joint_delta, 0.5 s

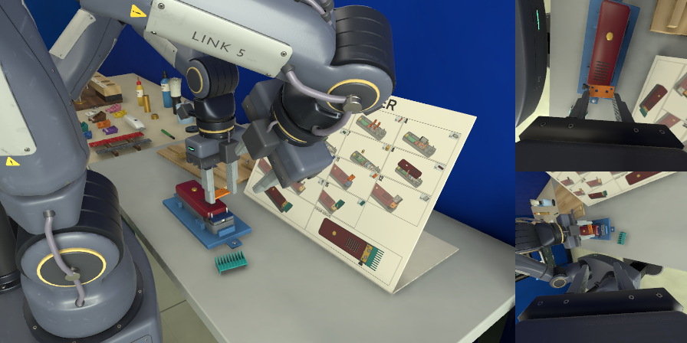R joints 15 -8 -15 112 20 89 -33, 282 -263 241, 0 71 -71, 0 -71 -71, 46. L joints -12 47 44 105 -48 67 -1, 344 -51 89, 0 0 -100, 99 13 0, 43. Torso joints 532. Base. Camera 17 -665 469, 50 74 -44, 82 -57 -3

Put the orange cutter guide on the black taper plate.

R500500500499500501500500 L471545489497467480474491 B500500500
